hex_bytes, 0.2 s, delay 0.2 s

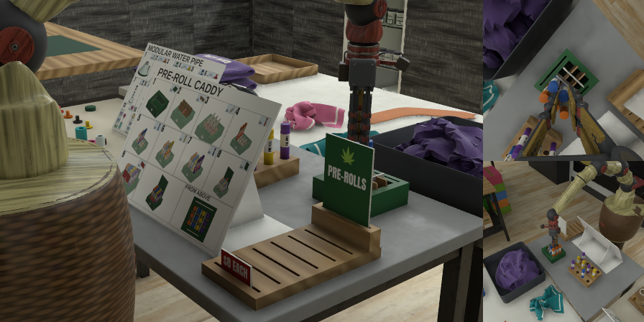R 244 462 1384, 0 100 0, -13 0 -99, 20. Base. Camera 598, 0 35 94, 100 0 0

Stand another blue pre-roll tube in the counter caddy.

800800800800800800BB4800800800
